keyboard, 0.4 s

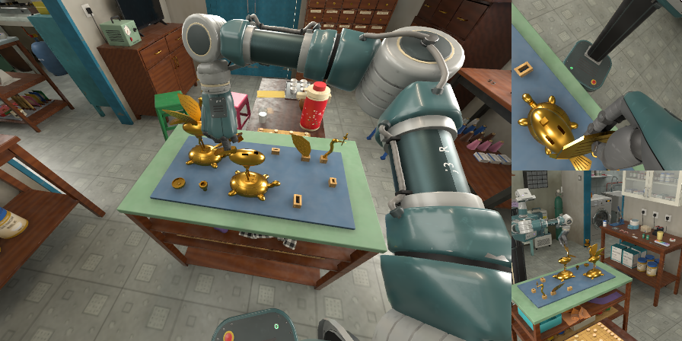R -67 318 387, -3 91 42, 9 42 -90, 0, tips 7 42 122, 24 47 124, 6 56 127, -10 43 56, -22 41 51. Base. Camera 585, 0 76 65, 100 0 0

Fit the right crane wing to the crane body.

> d1 r1 s2 e2 j2 thumb 2 -11 7 index 2 7 3 middle 0 7 5 little -1 2 0
